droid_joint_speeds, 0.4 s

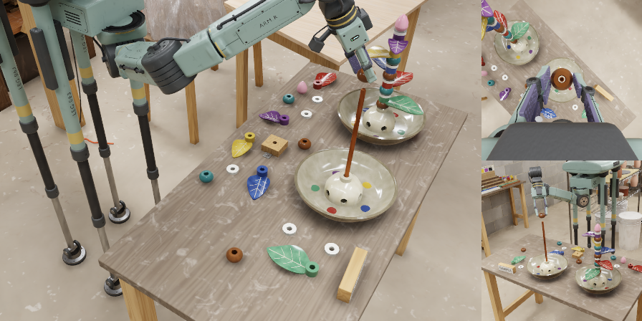R joints 33 111 -65 67 103 -90 -3, 862 113 406, 35 35 -87, 71 -70 0, 40. Torso joints 597. Base. Camera 1155 -851 998, -40 63 -67, 84 55 0

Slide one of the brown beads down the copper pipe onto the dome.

[0.04, -0.09, -0.01, 0.13, -0.05, 0.06, 0.04, 0.71, 0.000, 0.000, 0.000, 0.000]
